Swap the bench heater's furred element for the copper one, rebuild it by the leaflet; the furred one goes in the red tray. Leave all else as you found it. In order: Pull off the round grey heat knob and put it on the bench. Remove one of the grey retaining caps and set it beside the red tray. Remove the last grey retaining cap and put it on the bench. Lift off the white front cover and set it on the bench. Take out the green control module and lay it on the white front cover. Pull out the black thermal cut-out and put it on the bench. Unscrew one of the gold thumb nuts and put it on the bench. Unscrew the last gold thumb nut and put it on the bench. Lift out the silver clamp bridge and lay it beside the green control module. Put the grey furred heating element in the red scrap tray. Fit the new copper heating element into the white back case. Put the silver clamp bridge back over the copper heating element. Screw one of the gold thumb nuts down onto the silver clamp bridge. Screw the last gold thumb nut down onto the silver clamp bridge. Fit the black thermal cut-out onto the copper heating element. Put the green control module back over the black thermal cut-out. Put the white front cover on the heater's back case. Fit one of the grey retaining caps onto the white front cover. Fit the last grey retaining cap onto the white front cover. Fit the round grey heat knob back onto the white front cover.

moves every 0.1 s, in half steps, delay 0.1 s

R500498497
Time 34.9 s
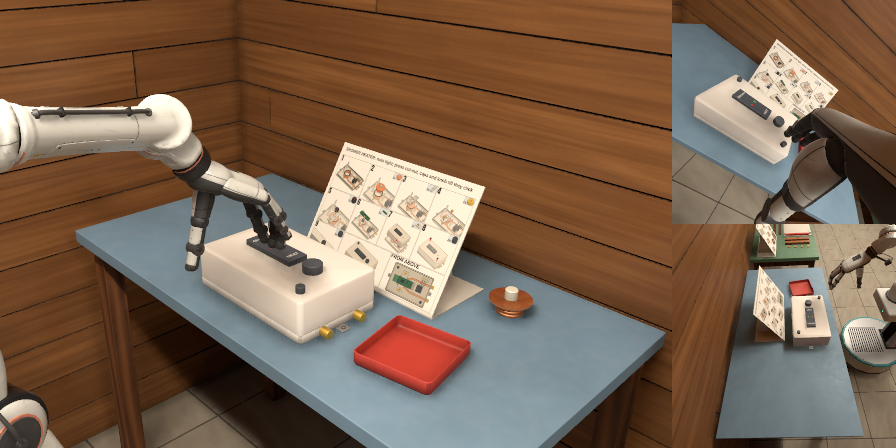C524 R454638538501600500575500566136t521485675i530648677m506649678r482650673l460647646e383563421

B503501500
B511505501
R501500502 B522510502
B533515503
B542519504
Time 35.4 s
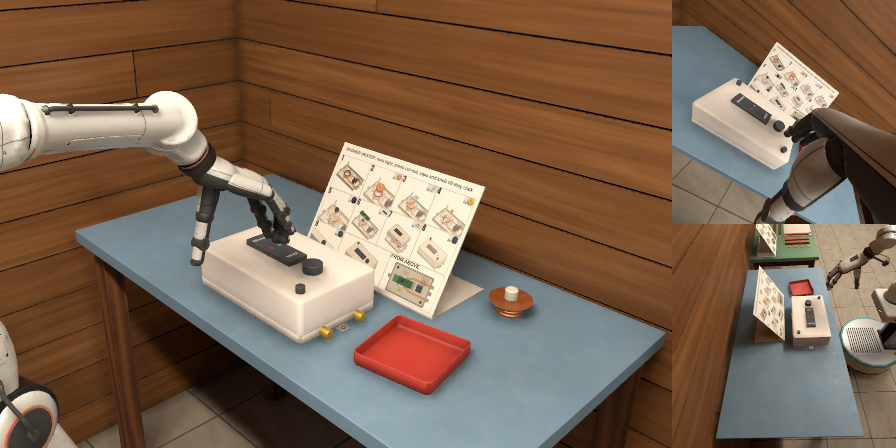C524 R457638546501600500574499567136t521484675i530648677m506649678r482650673l460647646e387563430

B549522504
B554525504
B557526505
B559527506
B558526505
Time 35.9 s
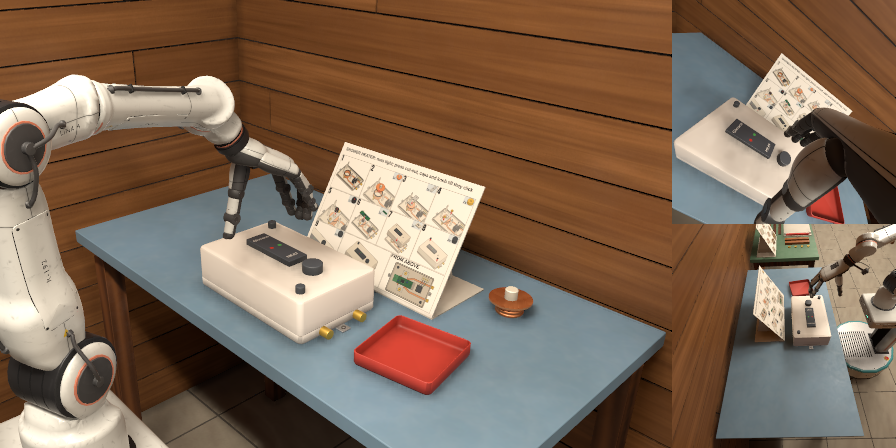C524 R468638578501600500573499568136t521484675i530648677m506649678r482650673l460647646e400563460

B554524504
B547521504
B540519504
B532515503
B521510502
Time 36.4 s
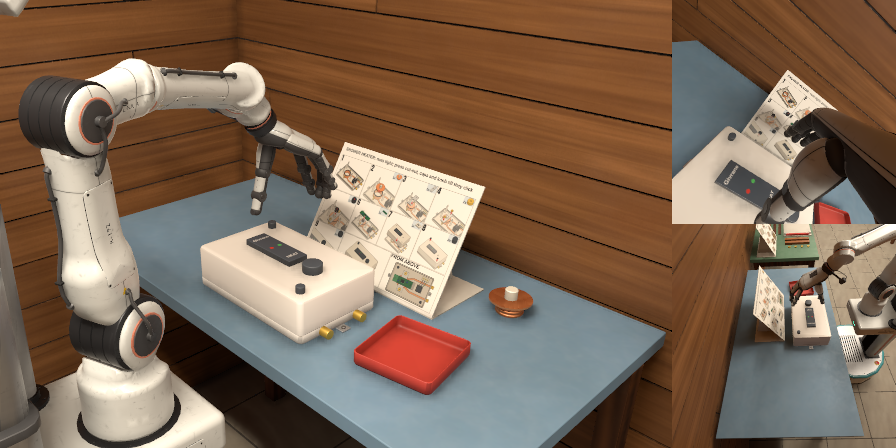C524 R477639604501600500572500569136t521484675i530648677m506649678r482650673l460647646e410563485

B510504501
hold
hold
hold
hold
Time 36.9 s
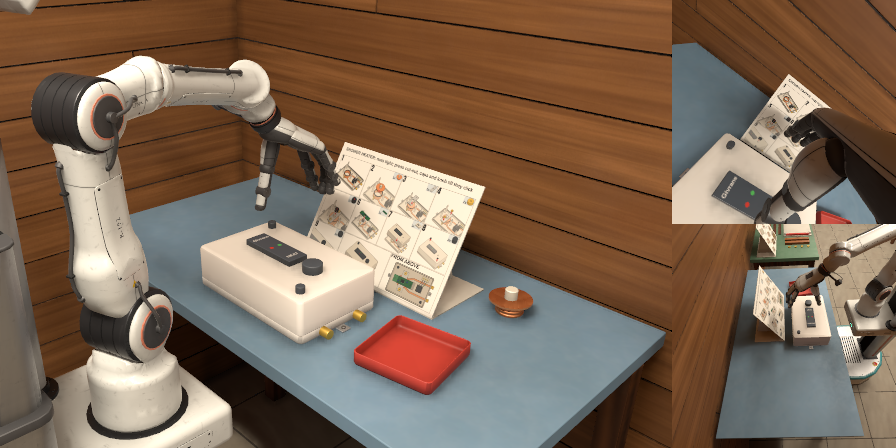C524 R477638606501600500572500569136t521484675i530648677m506649678r482650673l460647646e411563487

hold
hold
E488503
E465510
E443517
E438519
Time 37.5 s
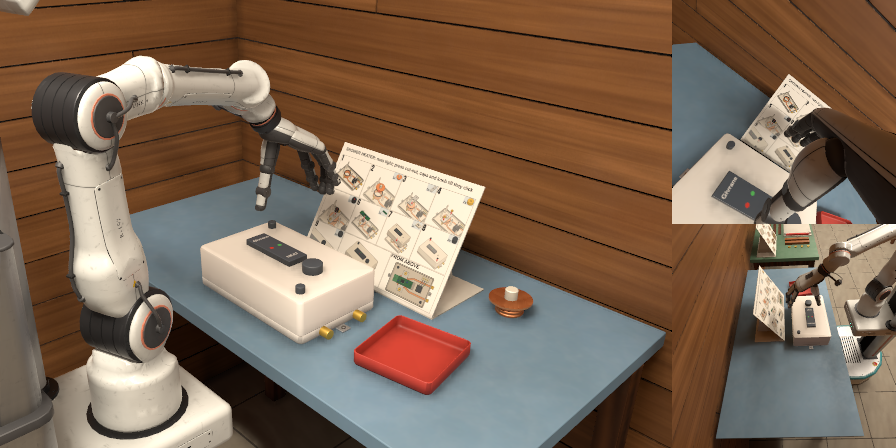C524 R477638606501600500572500569136t521484675i530648677m506649678r482650673l460647646e411563487

E454514
hold
hold
hold
hold
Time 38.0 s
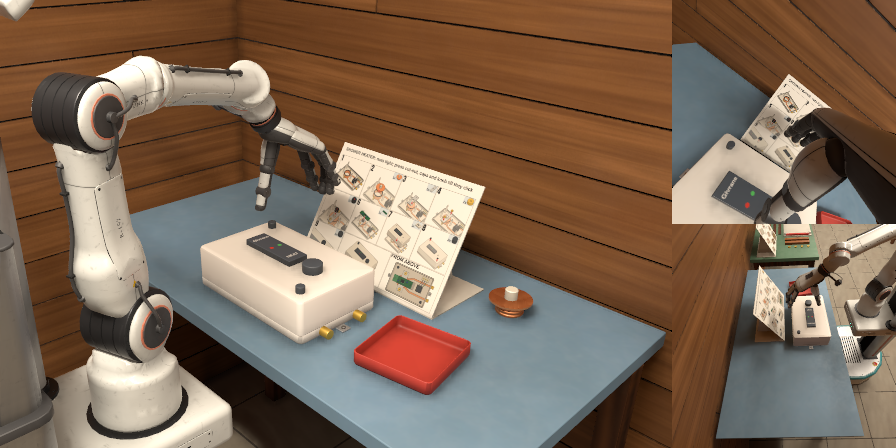C524 R477638606501600500572500569136t521484675i530648677m506649678r482650673l460647646e411563487

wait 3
Ri499500500m500493500r500499500
Ri496500500m500459494r500474501l501492504
Ri493500500m501425465r501432485l504456509
Ri493500499m503428440r503413443l509416484
Rm504458438r503440428l509420443
Rm502487463r502477445l506458435
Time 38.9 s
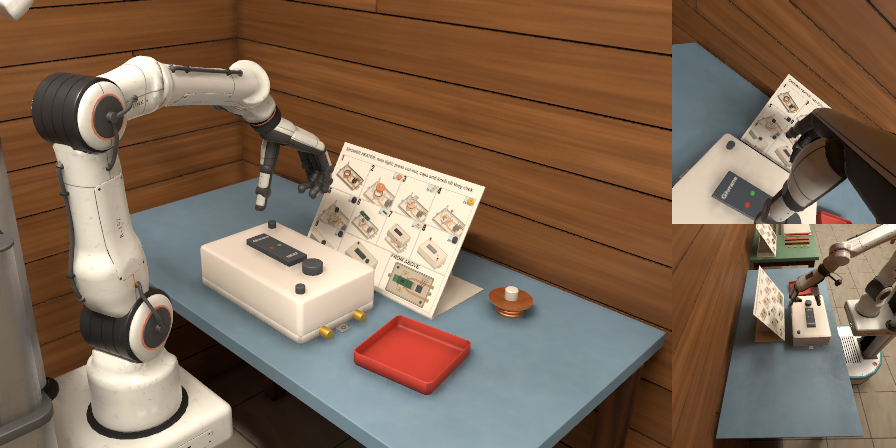C524 R477638606501600500572500569101t521484675i522646677m508568631r484565636l465577645e411563487

Rr501497479l501494460
Rm500499496r501499496l500502485
Rt500502500i500499500r500501494l501500494
R503500492500502500500t500507501i500494500r500501494
R505502486500504500500t500512501i500491500
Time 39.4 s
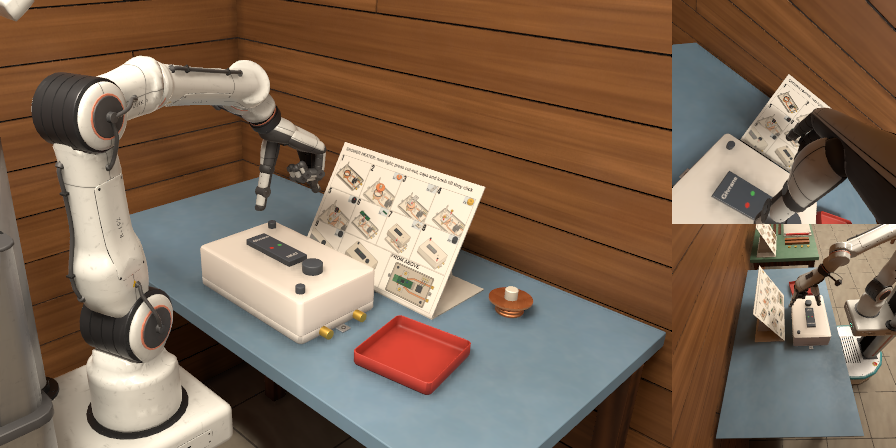C524 R477638606501600500572500569094t522486676i522640679m509562606r486557597l470555586e411563487

R508504483500506500500t500516501i500492499
R509506479500508500500t500513500i500491499
R511508476500510500500t500512500i500489500
R511508473500512500500t500512500i500488500
R513508470499512502500t500513500i500488500
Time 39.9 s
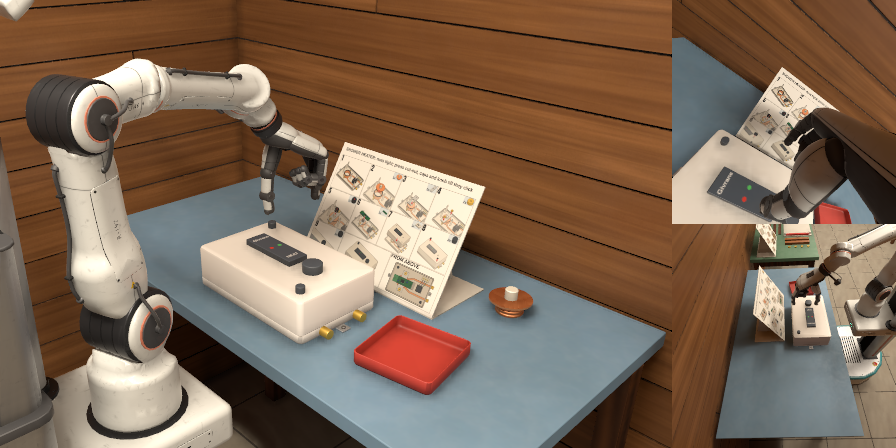C524 R480640601500600500577499564066t522506676i522624678m509562606r486557594l470555585e410563484

R515510466499514502500t500511500i500489496
R516514462500516500500t500509497i500489491
R516516459498516499500t500508491i500495493
R516516462498516499500t500505499i500496499m500500499
R517520465498514499500t500515501i501484497m500500496r500501497l500501497
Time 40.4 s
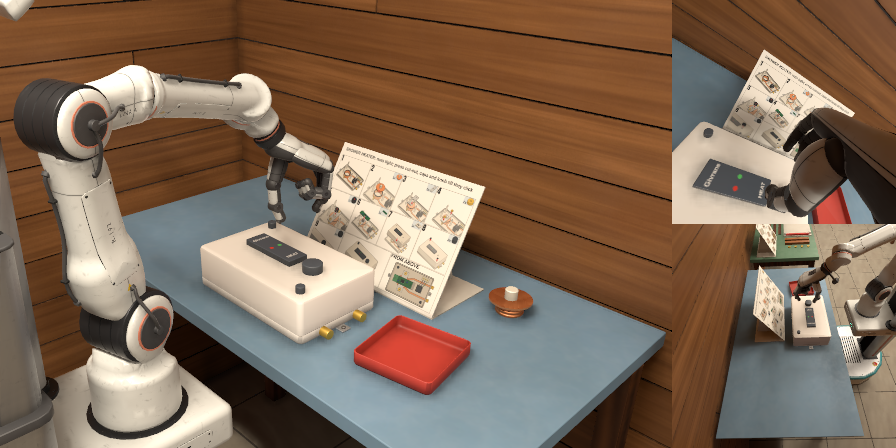C524 R484644591500600501585500552040t522524671i522608670m509562606r486557594l470555585e407564481

R515520466498514499500t500496506i500499498m500501500r500500499l500501500
R514518468500514500500t500496499i499504498m500500501r500500501
R513518470499512502500t500493495i499510500
R512518471497510500500t500507496i500496499r500500499l501500500
R511516476498510499500t502522499i503480495m500500496r500500496l501500497
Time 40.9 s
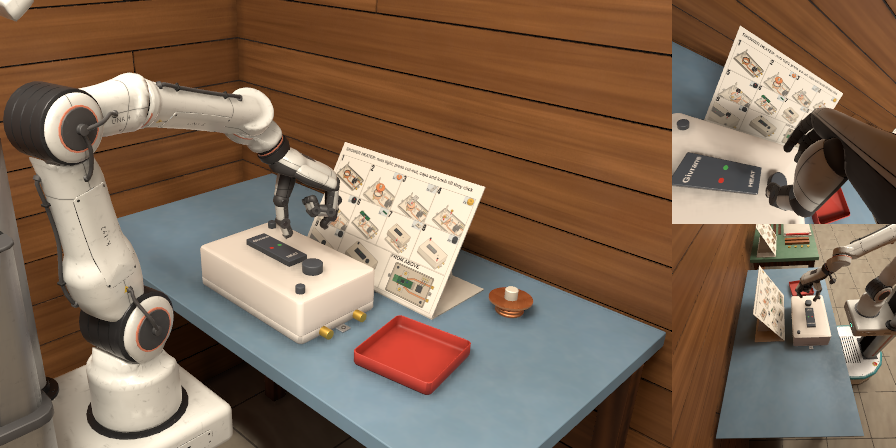C524 R488649583499600501591501541040t522524672i521608669m509562605r486557594l470556585e405565479

R509516479498510499500t500497501i500502500m500500501r500499500l500499500
R507516480498510499500t499496496i499506501m500500501r500500501
R506516482500510500500t498488495i498513503r500500502l500500502
R506516485500508500500t499496496
R507514488t499498498i500502500
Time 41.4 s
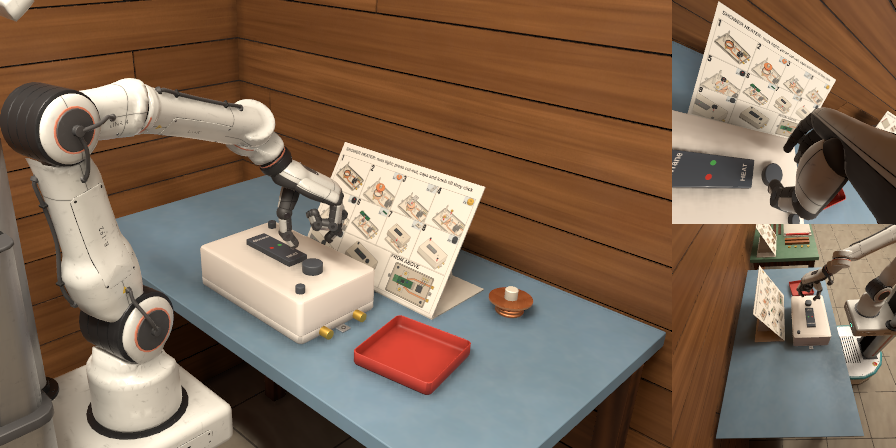C524 R490654577499600500595500532037t521526669i521607669m509562605r486557594l469555585e404565479

R504514491t500499500
R502512494
R501512496t501500500
R501510498
hold
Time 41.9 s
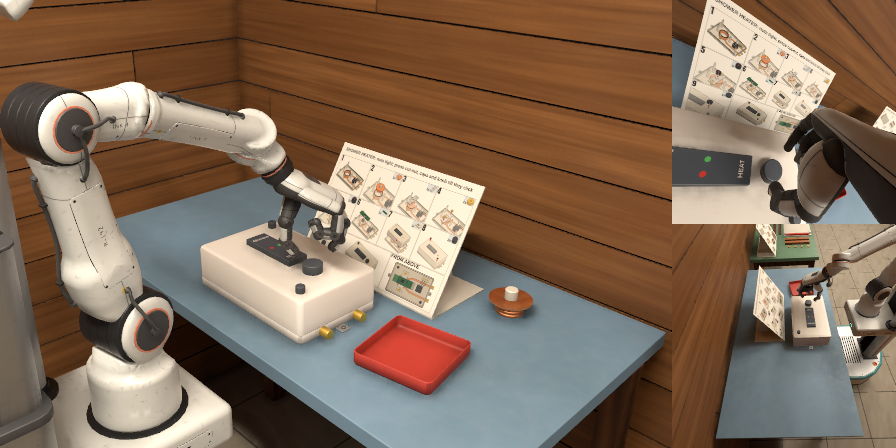C524 R491658576500600500595500531039t521525668i521608669m509562605r486557594l470556585e404565480

hold
hold
R500500497
R501504496
R504506495
R502508497
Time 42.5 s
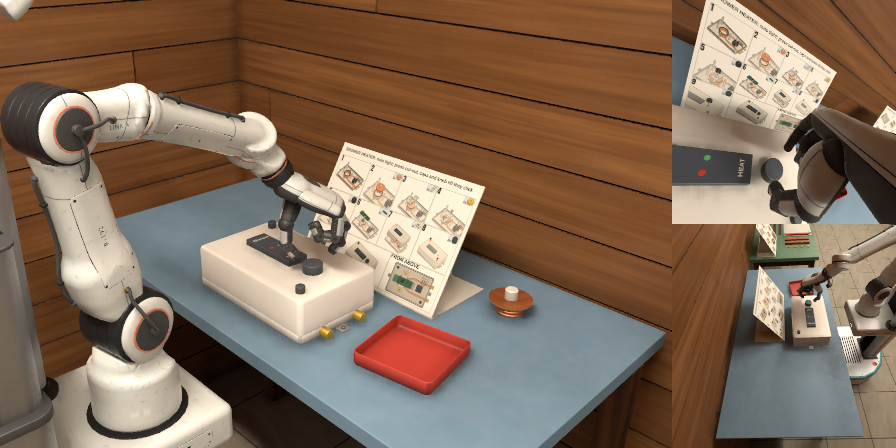C524 R491659575500600500595500531038t521525668i521608669m509562605r486557594l470556585e404565480

R501510498
R500510500501500498500
R500510500
R501510498
R501510498
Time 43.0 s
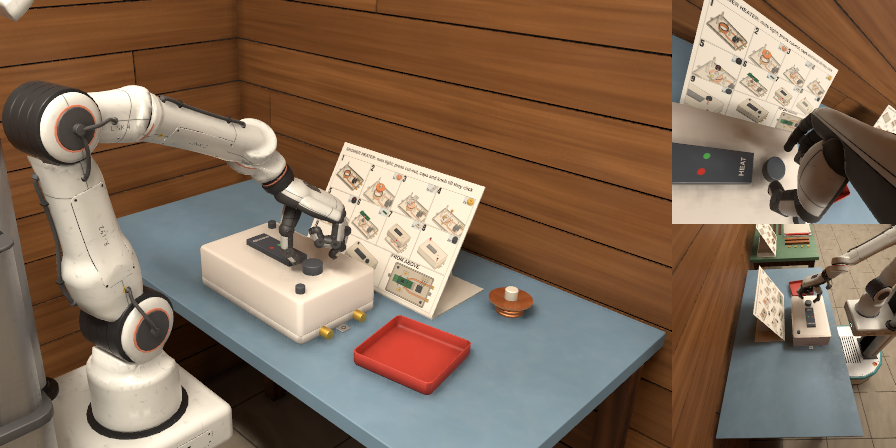C524 R491662575500600500595500531038t521525668i521608669m509562605r486557594l470556585e404565480

R500510500
R498510499
R500510497
R501510498
R500510500
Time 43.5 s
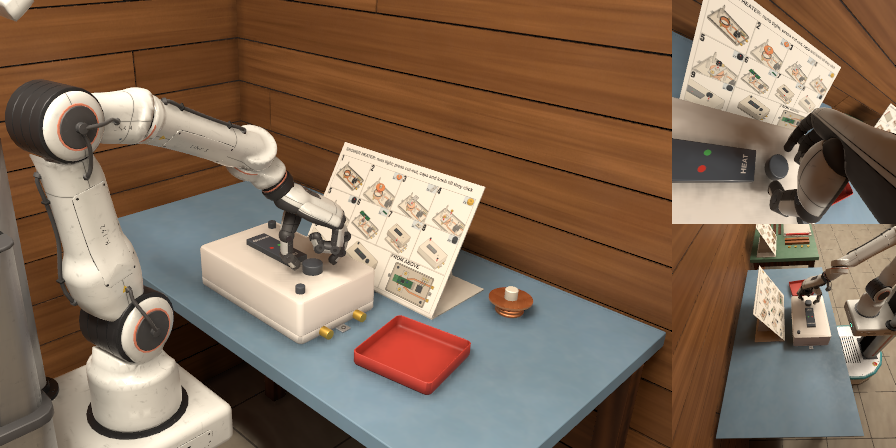C524 R491665575500600500595500531038t521525668i521608669m509562605r486557594l470556585e405564481

R500508500
R501508498
R501510498
R500512497
R501500498
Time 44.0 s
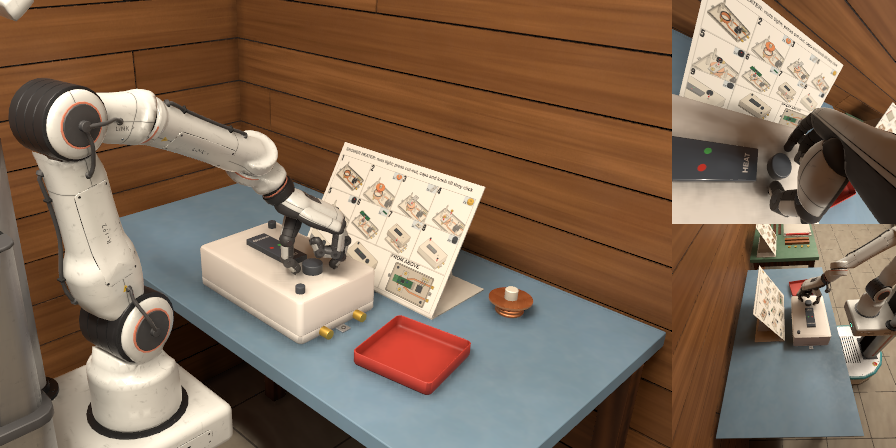C524 R491667575500600500595500531038t521525667i521608669m509562605r486557594l470556585e406564482

R501498498t500499500
hold
hold
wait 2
R494500501t500502497i500498496
R490500503499500502500t501505491i501495491
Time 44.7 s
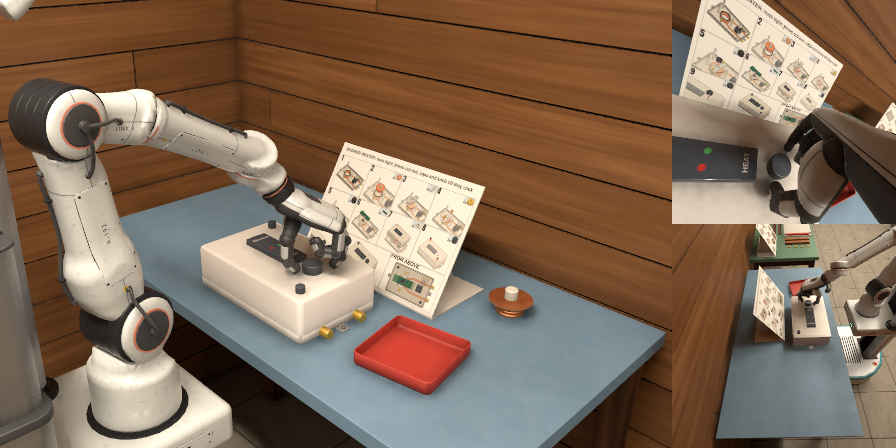C524 R491667576500600500595500531038t521525667i521607668m509562605r486557594l470556585e406564482

R493506500t501505491i501496491
R498514499t502505491i502496492
R501516498t501504495i501496496
R500512500t501504497i501495498
R500506500
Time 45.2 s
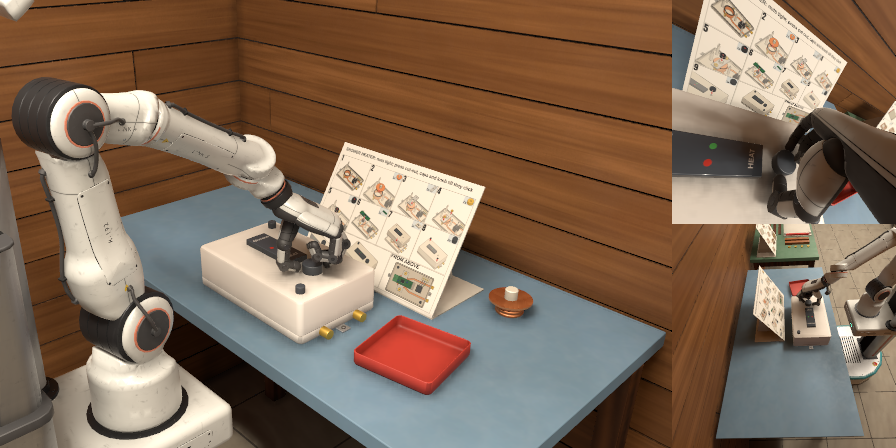C524 R490670576500600500595501531026t523533655i524599657m509562605r486557594l470556585e407564483

R501504498t501502500i501495500
R500502497t501502500i500500499
R498502499i500501500
R498502499t500506500
Rt500505500
Rt500500499
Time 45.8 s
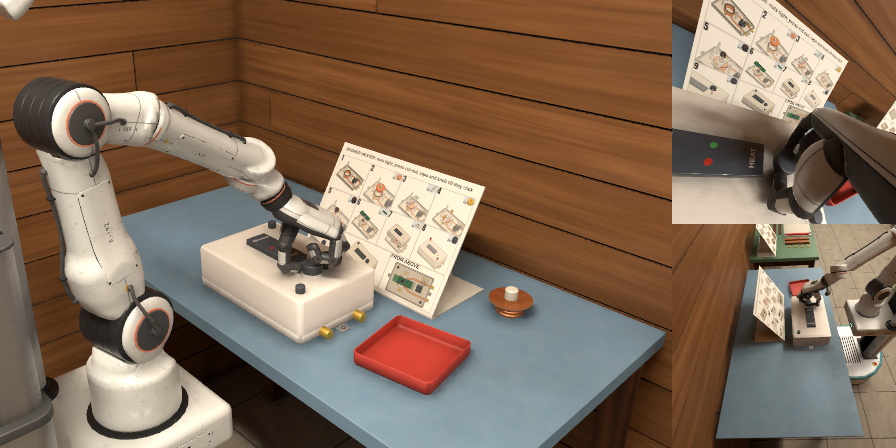C524 R490671576500600500595500531021t524537655i524598656m509562605r486557594l470556585e407564483

Rt501507497i501492498m500500498r500501498l501500498
R501500498t501515494i502483494m500499495r500500496l501500496
R501496498t502522492i504478491r500500496
R500488500m500500495r500500496l501501496
R500482500t502522492i504479491m500500495r500500496l501501496
